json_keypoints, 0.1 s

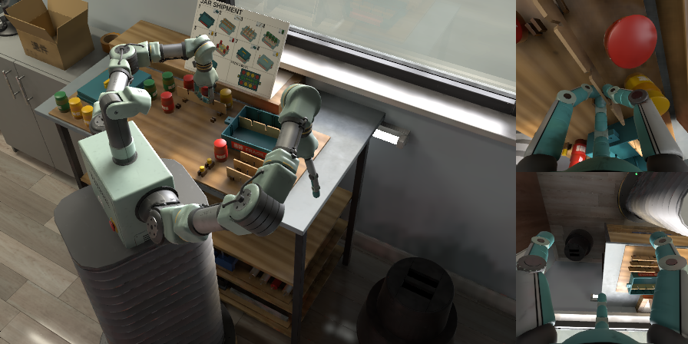R 377 -318 1275, 0 0 -100, 0 100 0, 142, tips 0 -82 147, 71 41 147, -71 41 147. L 499 455 949, 0 0 -100, 89 45 0, 0, tips 0 9 146, 6 -5 144, -4 -5 146. Base. Camera -235 -1147 2340, 36 60 -72, 85 -53 -2
{"right": {"points": [376.9, -318.1, 1394.6, 376.9, -399.0, 1274.5, 377.0, -236.9, 1274.7], "thumb": [0.0, -81.8, 146.7], "index": [70.7, 40.8, 146.7], "middle": [-70.7, 40.8, 146.7]}, "left": {"points": [498.6, 455.2, 1069.3, 508.0, 459.5, 949.3, 490.2, 450.5, 949.3], "thumb": [0.0, 8.6, 146.0], "index": [5.8, -5.1, 144.3], "middle": [-4.2, -4.9, 145.9]}, "base": [0.0, 0.0, 0.000]}

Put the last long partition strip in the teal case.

{"right": {"points": [376.7, -318.3, 1394.6, 376.8, -399.2, 1274.5, 376.9, -237.1, 1274.8]}, "left": {"points": [505.1, 430.1, 1110.4, 529.3, 441.7, 990.3, 481.3, 417.3, 990.4], "thumb": [0.0, -19.2, 126.0], "index": [-22.5, 13.2, 116.8], "middle": [25.8, 15.0, 114.8]}, "base": [0.0, -0.1, 0.000]}
